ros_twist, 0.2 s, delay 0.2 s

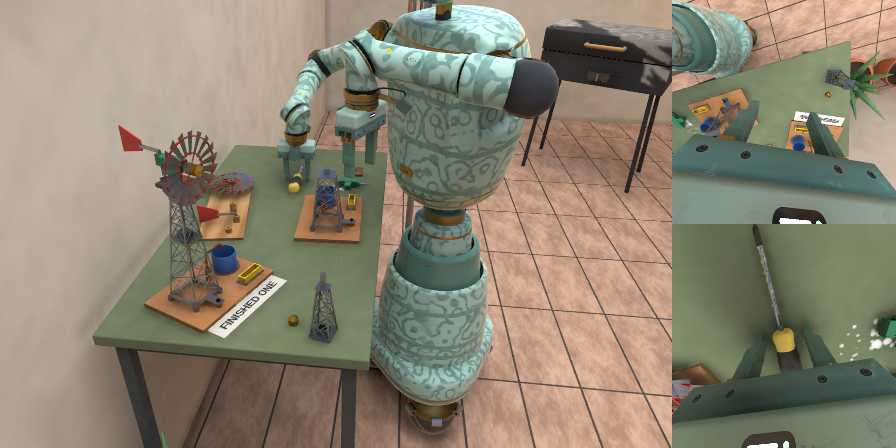R 332 -325 16, -1 -1 -100, -84 55 0, 53. L 440 224 301, 0 0 -100, 89 45 0, 67. Base. Camera 939 1034 729, -41 -75 -51, -88 48 0

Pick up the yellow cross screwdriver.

right_twist: {linear: {x: 0.001, y: 0.001, z: -0.003}, angular: {x: 0.00, y: 0.00, z: 0.00}}
right_gripper: {position: 0.053}
left_twist: {linear: {x: 0.000, y: 0.000, z: 0.000}, angular: {x: 0.00, y: 0.00, z: 0.00}}
left_gripper: {position: 0.067}
cmd_vel: {linear: {x: 0.000, y: 0.000}, angular: {z: 0.00}}
